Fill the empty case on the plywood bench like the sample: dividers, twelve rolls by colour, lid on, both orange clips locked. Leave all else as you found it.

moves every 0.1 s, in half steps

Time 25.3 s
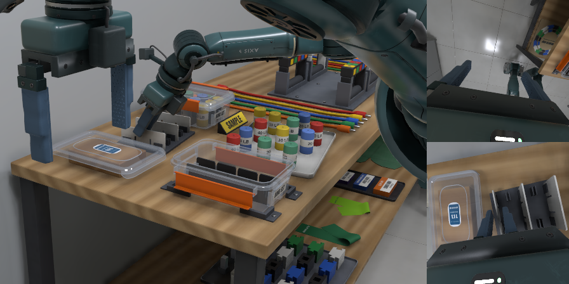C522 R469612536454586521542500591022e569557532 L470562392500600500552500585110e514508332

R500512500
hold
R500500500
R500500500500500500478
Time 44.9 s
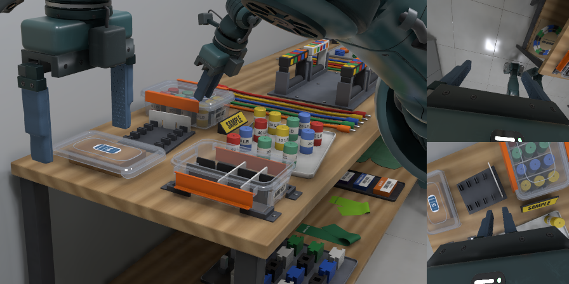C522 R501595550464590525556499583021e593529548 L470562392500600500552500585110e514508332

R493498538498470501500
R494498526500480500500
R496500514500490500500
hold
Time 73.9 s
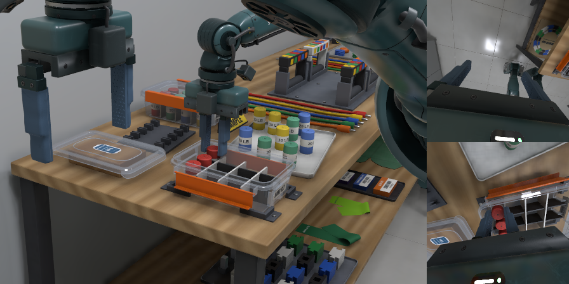C522 R507609503499600500585500448027e573535536 L470562392500600500552500585110e514508332

hold
hold
hold
hold
R500474500
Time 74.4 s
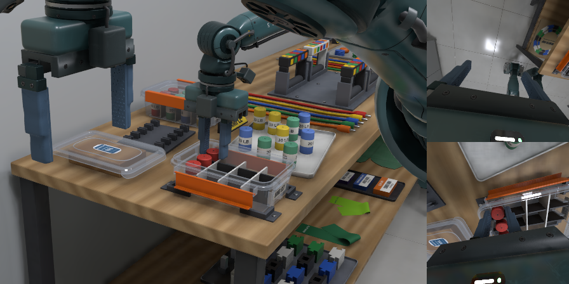C522 R507610503499600500585500448031e572535536 L470562392500600500552500585110e514508332

R504450503
R522448515
R544458531499500498503
R562478543
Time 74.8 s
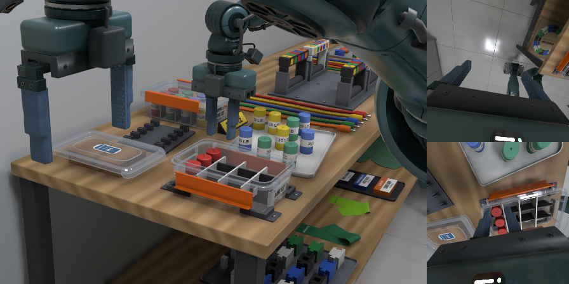C522 R512600506500600500585500448034e578530540 L470562392500600500552500585110e514508332

R572498549500500500507
R574510553
R570514549500500500505
R558512539e561500524
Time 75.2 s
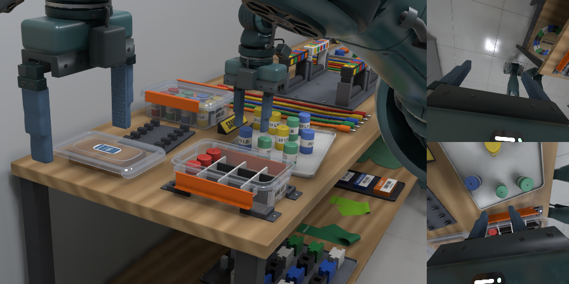C522 R527601517499600500585501448046e595531549 L470562392500600500552500585110e514508332

R543510529
R522504515
hold
hold
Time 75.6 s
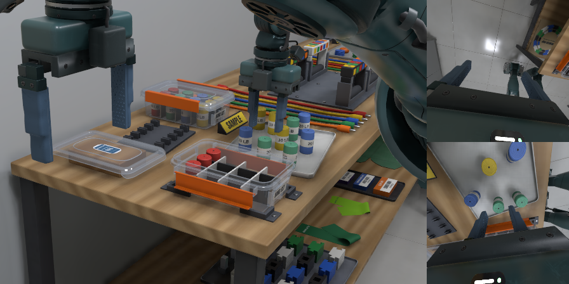C522 R533602521499600500585500448046e601530551 L470562392500600500552500585110e514508332

hold
R500500500
R500504500500500500494
R502518499
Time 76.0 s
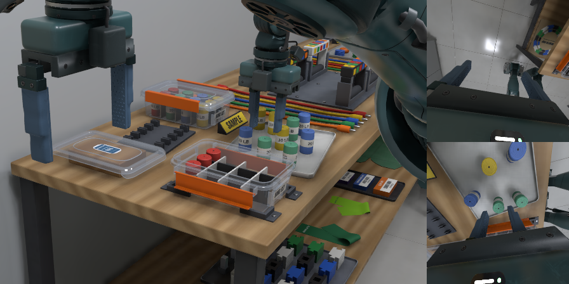C522 R533603521499600500585500448040e601531551 L470562392500600500552500585110e514508332

R501534497
R501536497
R500528500
R501514502
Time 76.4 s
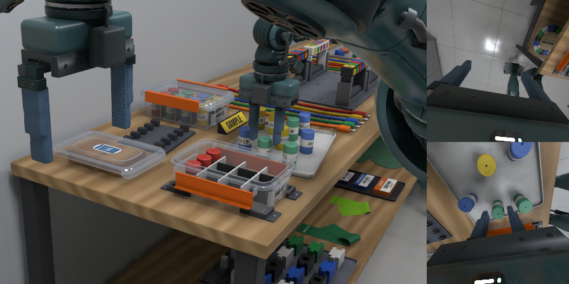C522 R533609521500600500586500448040e600534551 L470562392500600500552500585110e514508332

R500506500
hold
R500500500500500500482
hold
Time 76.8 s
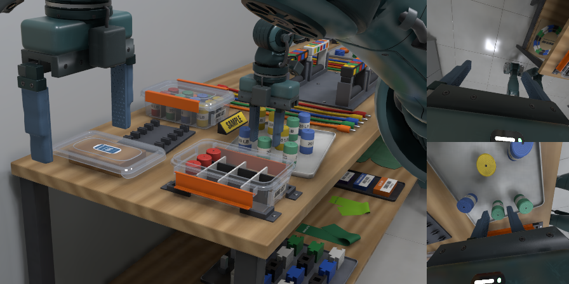C522 R533610521500600500586500448034e600534551 L470562392500600500552500585110e514508332

R500498500
hold
hold
hold
R500468500500500500495
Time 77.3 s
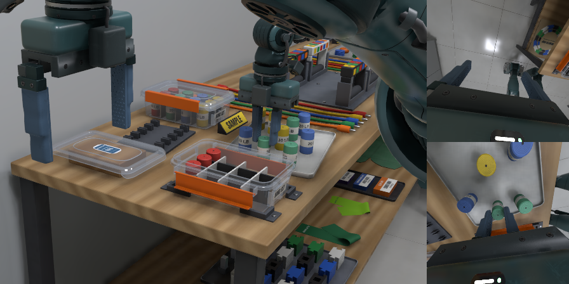C522 R533610521500600500586500448026e600534551 L470562392500600500552500585110e514508332

R499436498
R496418493
R490418485e494460489
R472444461
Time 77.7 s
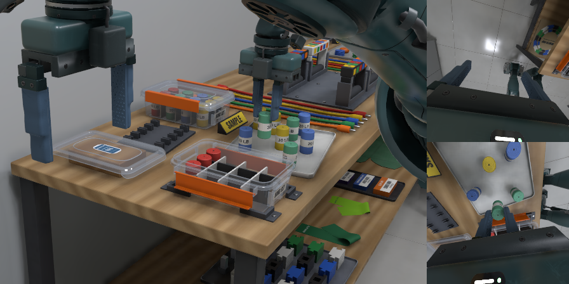C522 R532594520499600500585500448026e601527550 L470562392500600500552500585110e514508332

R454476436
R443496421
R443500420
R445502421
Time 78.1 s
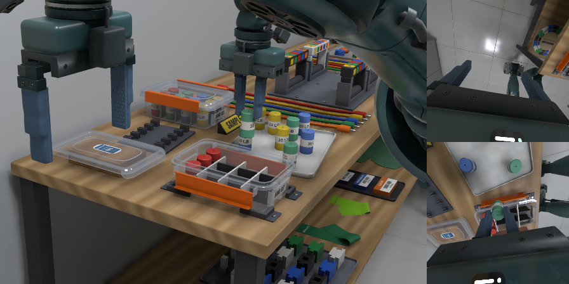C522 R521591504500600500585500448026e585525543 L470562392500600500552500585110e514508332

R445502421e427494449
R445500421e431494444
R448502426e435500444
R460518444
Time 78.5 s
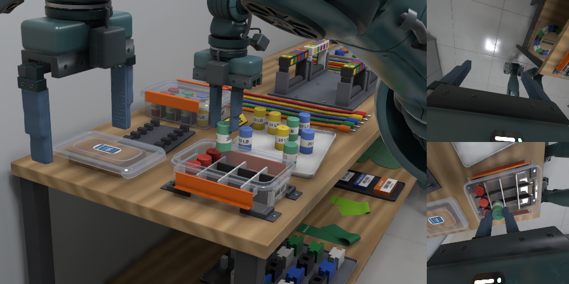C522 R510591487500600500585500448026e570524531 L470562392500600500552500585110e514508332

R476530465
R490524485
R496508497
hold
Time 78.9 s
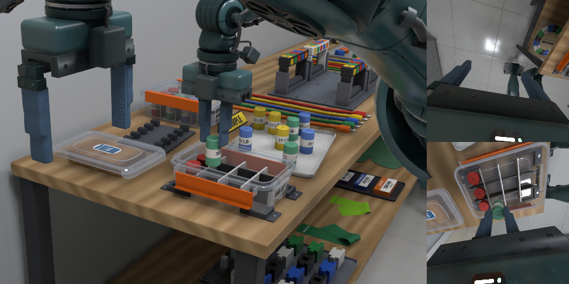C522 R507596482499600500585500448026e566527527 L470562392500600500552500585110e514508332

hold
R500520500
R502540499
R502550499
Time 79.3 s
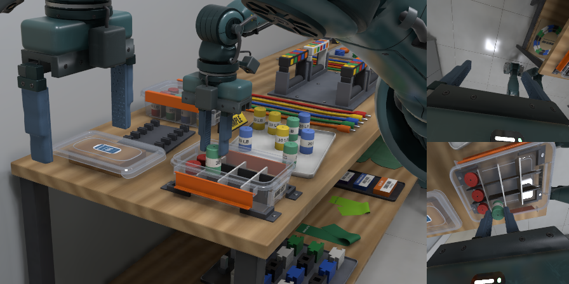C522 R507601482500600500585500448026e565529527 L470562392500600500552500585110e514508332

R500550500
R500544500
R500534500500500500510
R500518500500500500505
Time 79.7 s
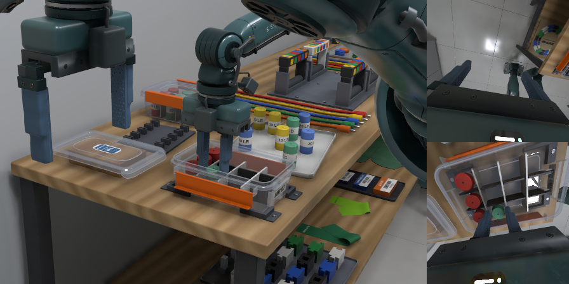C522 R507610482500600500585500448035e564534527 L470562392500600500552500585110e514508332

hold
hold
R500500500
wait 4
R500468500
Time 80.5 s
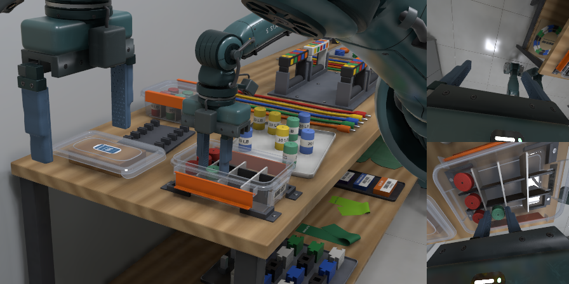C522 R507609482500600500585500448031e564534527 L470562392500600500552500585110e514508332

R505442504
R529446523
R557468546e555472547
R574486560e573478558
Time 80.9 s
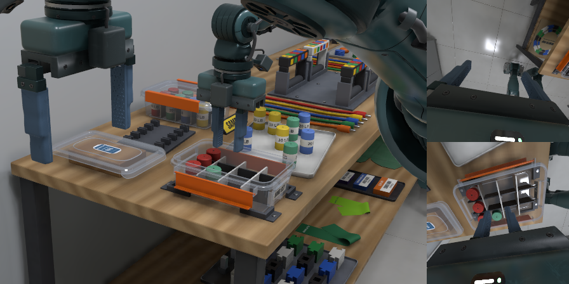C522 R515599489499600500585501448031e571528533 L470562392500600500552500585110e514508332

R581498565499500498505
R581506565
R581508565502500499507
R584512566
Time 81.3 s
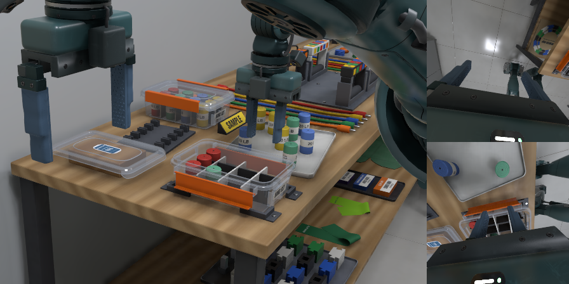C522 R533601504499600500586501448042e590527545 L470562392500600500552500585110e514508332

R580512563500500500504
R565510553e581506527
R548506538
R525504521
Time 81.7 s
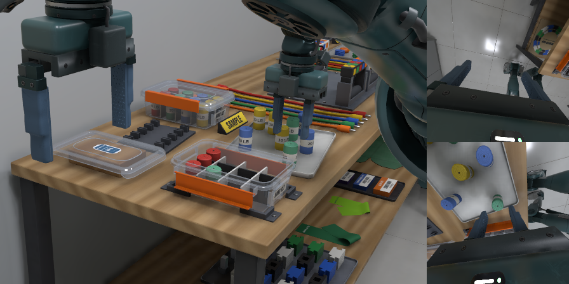C522 R545603514499600500586500448046e607529552 L470562392500600500552500585110e514508332

R509502509
hold
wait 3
R497500499
hold
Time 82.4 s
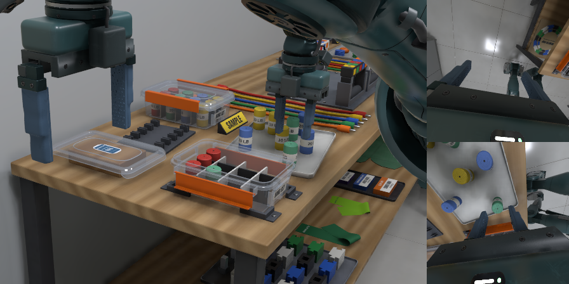C522 R546603514500600500586500448046e609529552 L470562392500600500552500585110e514508332

hold
hold
R500516500500500500494
R501534502
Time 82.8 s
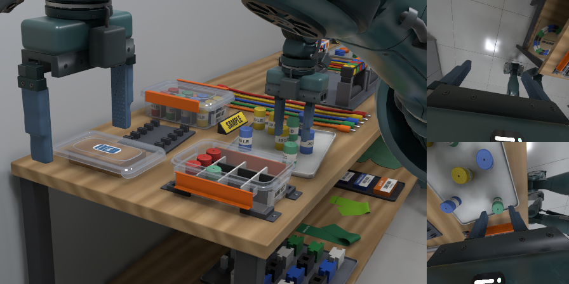C522 R545605514500600500586500448041e608530552 L470562392500600500552500585110e514508332

R501536502
R500528500
R502514499
hold
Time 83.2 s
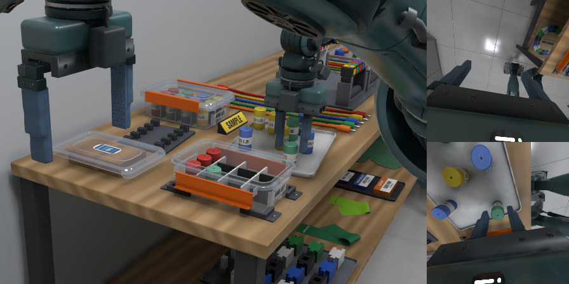C522 R546610515500600500585500448040e607532553 L470562392500600500552500585110e514508332

R500500500
R500500500500500500482
hold
hold
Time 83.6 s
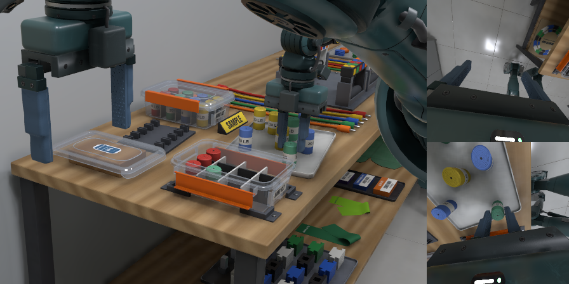C522 R546610515500600500585500448028e607533553 L470562392500600500552500585110e514508332

hold
hold
hold
R500464500500500500495
R497428499
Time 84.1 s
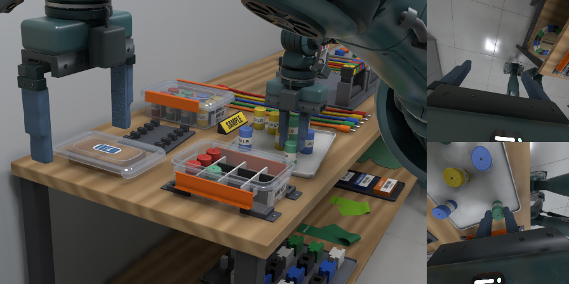C522 R546607515500600500585500448026e608532553 L470562392500600500552500585110e514508332

R487410493e502460492
R474418482e481456485
R449446464
R426480447
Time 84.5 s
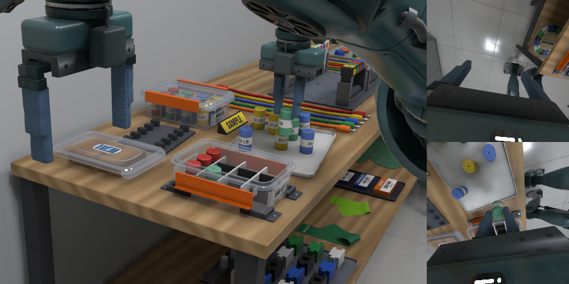C522 R542591512499600500585500448026e603523550 L470562392500600500552500585110e514508332

R416500441
R413504440
R412502439
R416504441e415500444
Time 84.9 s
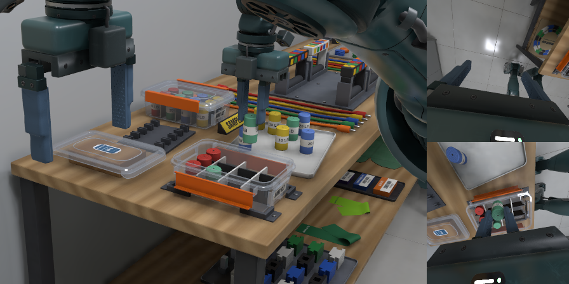C522 R521591497500600500585500448026e582523540 L470562392500600500552500585110e514508332

R436518453
R459532470
R480526488
hold
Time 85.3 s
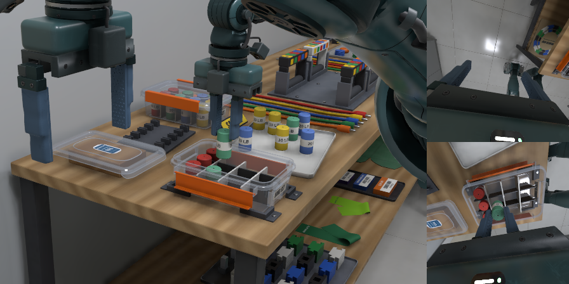C522 R511596490500600500586500448026e572525533 L470562392500600500552500585110e514508332

hold
hold
hold
R500520500
R500540500
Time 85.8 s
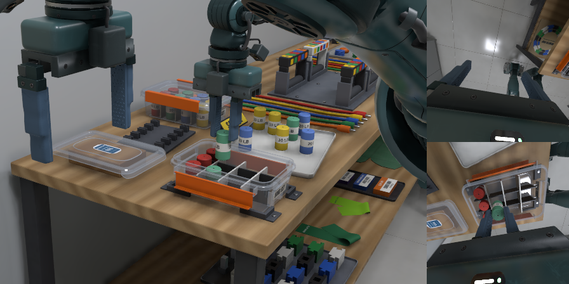C522 R511597490499600500585500448026e572526533 L470562392500600500552500585110e514508332

R500550500
R500548500
R500544500
R500536500500500500510
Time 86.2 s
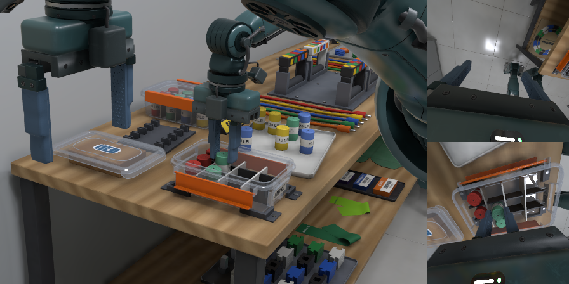C522 R511608490500600500585500448026e570531533 L470562392500600500552500585110e514508332

R500518500500500500505
hold
R500500500
hold
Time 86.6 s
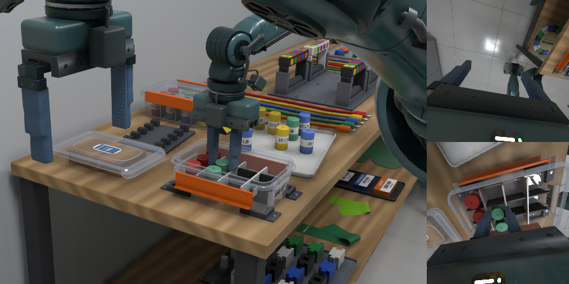C522 R511610490500600500585500448031e570533533 L470562392500600500552500585110e514508332

hold
R500468500
R504438507
R524442535e538462523
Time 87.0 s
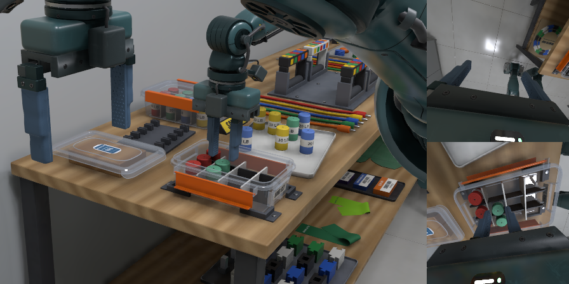C522 R511603490499600500585500448031e571530533 L470562392500600500552500585110e514508332

R543468566
R555488584
R560498590
R560502590
